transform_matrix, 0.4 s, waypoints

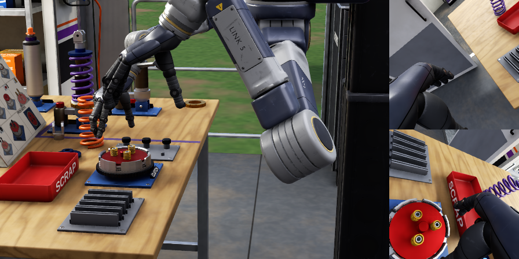R 506 -138 122, 0 0 -100, 56 83 0, 96, tips 15 -11 123, 23 104 125, 5 99 126, -10 40 66, -21 39 60. L 305 369 328, 0 0 -100, -100 0 0, 96, tips 15 12 123, 21 -106 124, 4 -106 125, -13 -107 122, -28 -104 102. Base. Camera 61 1433 603, 14 -95 -29, -99 -15 -1
right matrix: -0.828 0.561 0.001 0.506 0.561 0.828 -0.003 -0.138 -0.002 -0.002 -1.000 0.122; gripper: 0.096; thumb: 0.015 -0.011 0.123; index: 0.023 0.104 0.125; middle: 0.005 0.099 0.126; ring: -0.010 0.040 0.066; little: -0.021 0.039 0.060
left matrix: 0.000 -1.000 -0.003 0.305 -1.000 0.000 -0.002 0.369 0.002 0.003 -1.000 0.328; gripper: 0.096; thumb: 0.015 0.012 0.123; index: 0.021 -0.106 0.124; middle: 0.004 -0.106 0.125; ring: -0.013 -0.107 0.122; little: -0.028 -0.104 0.102
base: 0.000 0.000 0.000

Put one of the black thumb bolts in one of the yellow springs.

right matrix: -0.828 0.561 0.001 0.507 0.561 0.828 -0.003 -0.139 -0.003 -0.002 -1.000 0.122; thumb: 0.015 -0.009 0.124; index: 0.024 0.101 0.125; middle: 0.006 0.102 0.125; ring: -0.010 0.040 0.065; little: -0.022 0.039 0.059
left matrix: 0.000 -1.000 -0.002 0.305 -1.000 0.000 -0.002 0.368 0.002 0.002 -1.000 0.328
